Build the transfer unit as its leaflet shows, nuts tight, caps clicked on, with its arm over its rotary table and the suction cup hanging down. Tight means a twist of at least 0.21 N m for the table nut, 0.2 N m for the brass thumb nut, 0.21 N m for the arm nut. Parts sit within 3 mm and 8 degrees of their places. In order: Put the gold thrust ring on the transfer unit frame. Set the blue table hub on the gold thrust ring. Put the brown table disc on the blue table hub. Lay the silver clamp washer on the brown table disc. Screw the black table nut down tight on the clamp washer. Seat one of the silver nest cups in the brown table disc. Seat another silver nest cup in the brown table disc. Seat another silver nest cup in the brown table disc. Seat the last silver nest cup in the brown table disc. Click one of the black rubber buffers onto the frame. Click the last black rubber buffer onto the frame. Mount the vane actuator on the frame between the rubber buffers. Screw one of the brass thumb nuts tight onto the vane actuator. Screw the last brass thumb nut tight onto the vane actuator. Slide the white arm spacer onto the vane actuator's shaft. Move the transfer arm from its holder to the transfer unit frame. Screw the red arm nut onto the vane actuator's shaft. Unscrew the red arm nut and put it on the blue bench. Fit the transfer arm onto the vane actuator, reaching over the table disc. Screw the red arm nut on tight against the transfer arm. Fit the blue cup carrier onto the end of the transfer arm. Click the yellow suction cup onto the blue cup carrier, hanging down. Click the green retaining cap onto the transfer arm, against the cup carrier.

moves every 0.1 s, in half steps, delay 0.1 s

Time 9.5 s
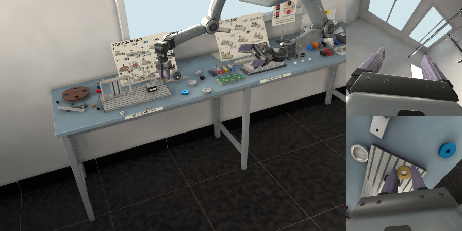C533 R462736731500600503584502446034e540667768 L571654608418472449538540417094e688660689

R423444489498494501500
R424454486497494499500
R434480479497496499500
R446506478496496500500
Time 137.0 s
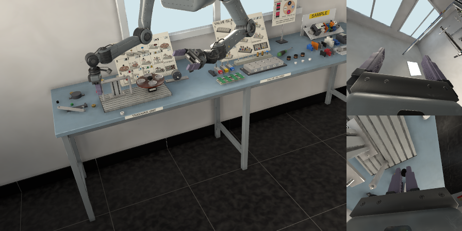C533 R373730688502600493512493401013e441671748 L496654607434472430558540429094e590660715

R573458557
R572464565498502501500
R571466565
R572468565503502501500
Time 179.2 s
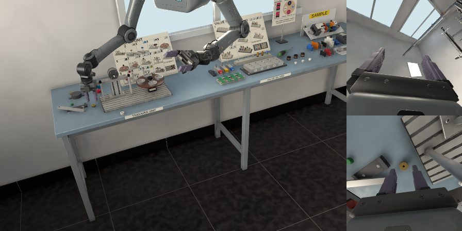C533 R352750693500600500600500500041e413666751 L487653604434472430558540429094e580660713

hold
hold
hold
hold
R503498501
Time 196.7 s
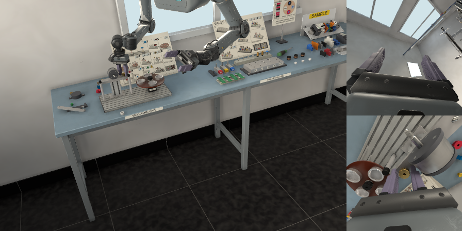C533 R402723724500600500405500532033e441668794 L487653604434472430558540429094e580660712

R500500500500454500500
R500500500500412500500
R500500500500394500500
R500500500500392500500
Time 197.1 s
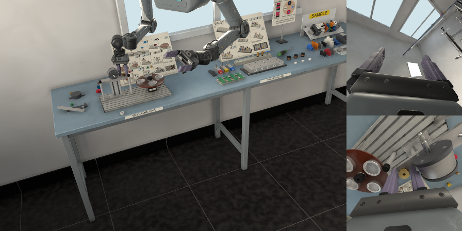C533 R402723724500600500401500487033e446669794 L487653604434472430558540429094e580660712

R500500500500392500500
R500500500500392500500
R500500500500392500500
R500500500500392500500
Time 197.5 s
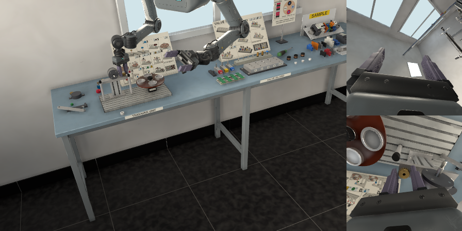C533 R402723724500600500442500418033e453669793 L487653604434472430558540429094e580660712

R500500500499392498500
R500500500499390498500
R502500499498390501500
R500500500498392501500
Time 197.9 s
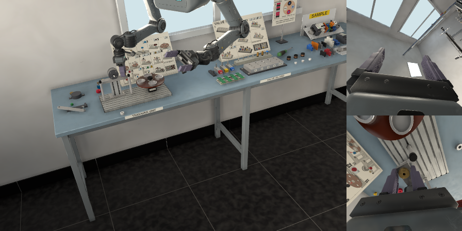C533 R402722724500600500522500402033e461669791 L487653604434472430558540429094e580660712

R500500500500392500500
R500500500500392500500
R500500500500392500500
R500500500500392500500
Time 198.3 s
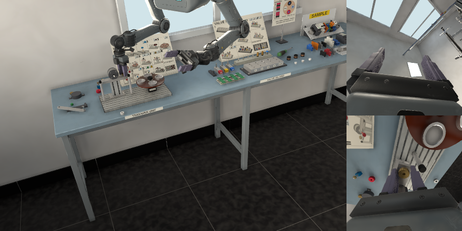C533 R402723724500600500587500450033e466669787 L487653604434472430558540429094e580660712

R499500498500392500500
R500500500500392500500
R500500500500392500500
R500500500499392498500
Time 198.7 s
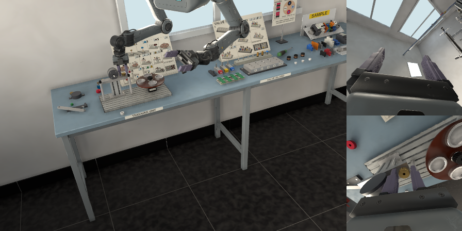C533 R402723724500600500595500530033e470669783 L487653604434472430558540429094e580660713

R500500500499392498500
R500500500498392501500
R500500500498392501500
R500500500500392500500e504500485
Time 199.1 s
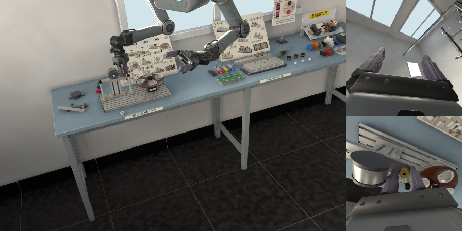C533 R402723724500600500543500590033e474669776 L487653604434472430558540429094e580660713

R500500500500392500500e499500498
R498500501500400500500e499500503
R500500500500438500500
R502500499500478500500
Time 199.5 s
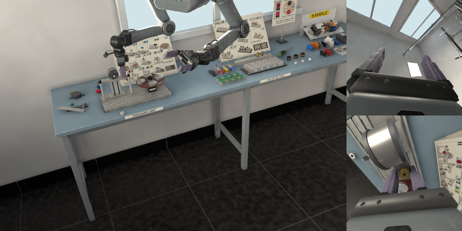C533 R402723724500600500469500595033e473669776 L487653604434472430558540429094e580660713

R500500500
R500500500500500500467
hold
hold
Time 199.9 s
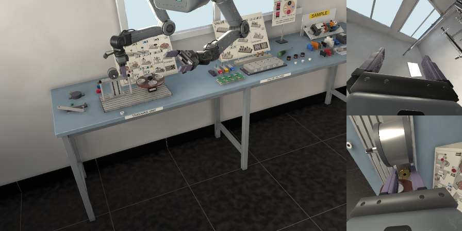C533 R402723724500600500465500594032e473669776 L487653604434472430558540429094e580660712

hold
hold
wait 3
R502500499500546500500
R502500499500592500500
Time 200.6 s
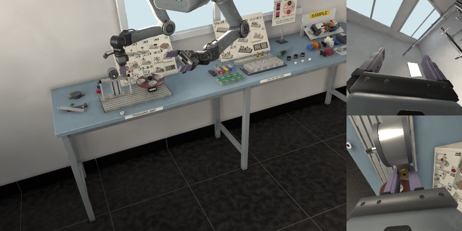C533 R402723724500600500469500595025e473669777 L487653604434472430558540429094e580660712

R502500499500608500500
R499500498500610500500
R499500498500610500500
R499500498500610500500
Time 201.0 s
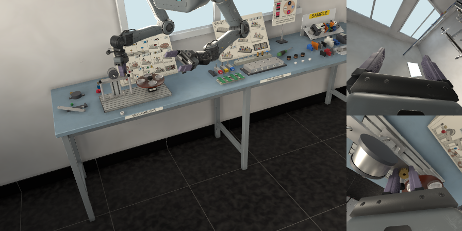C533 R402723724500600500548500588025e471668782 L487654604434472430558540429094e580660712

R501500497500610500500
R499500498500608500500
R499500498502608499500e470502526
R499500498502610499500
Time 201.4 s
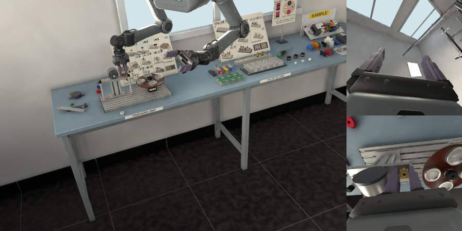C533 R402723724500600500597500524025e466668787 L487654604434472430558540429094e580660712

R499500498500610500500
R499500498500608500500
R499500498500608500500
R499500498500608500500
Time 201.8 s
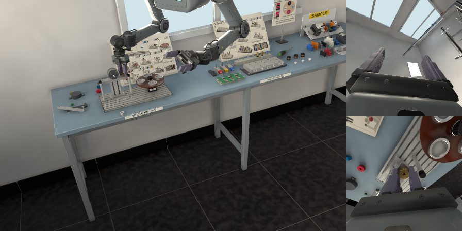C533 R402723724500600500583500445025e461669790 L487654604434472430558540429094e580660712

R499500498502608499500
R499500498502608499500
R499500498501608502500
R499500498501610502500
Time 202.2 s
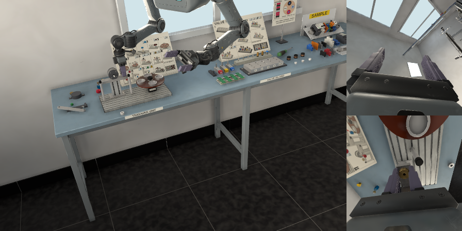C533 R402723724501600500516500401025e454669793 L487653604434472430558540429094e580660712

R499500498500610500500
R500500500500608500500
R500500500500608500500
R500500500502608499500
